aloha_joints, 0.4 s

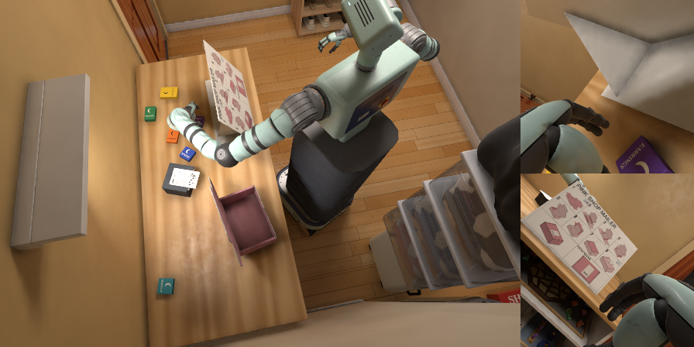R joints -6 53 -7 128 99 -61 -20, 329 -207 171, 17 31 -94, 46 82 35, 39, tips 13 14 104, 18 65 105, 3 65 105. L joints 15 54 -10 68 113 -67 -44, 464 451 69, 9 -9 -99, -75 65 -12, 77, tips 13 5 105, 18 -84 105, 4 -84 105. Torso joints 388. Base. Camera -366 658 1300, 32 -21 -93, -60 -80 -2
[0.261, 0.951, -0.178, 1.195, 1.976, -1.170, -0.770, 0.96, 0.013, 0.005, 0.105, 0.018, -0.084, 0.105, 0.004, -0.084, 0.105, -0.101, 0.920, -0.127, 2.226, 1.733, -1.056, -0.358, 0.49, 0.013, 0.014, 0.104, 0.018, 0.065, 0.105, 0.003, 0.065, 0.105, 0.388, 0.000, 0.000, 0.000]

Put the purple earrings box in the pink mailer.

[0.288, 0.861, -0.186, 1.068, 1.936, -1.131, -0.886, 0.96, 0.013, 0.006, 0.104, 0.018, -0.084, 0.105, 0.004, -0.084, 0.105, -0.101, 0.921, -0.127, 2.226, 1.733, -1.056, -0.358, 0.49, 0.013, 0.014, 0.104, 0.018, 0.065, 0.105, 0.003, 0.065, 0.105, 0.388, 0.000, 0.000, 0.000]
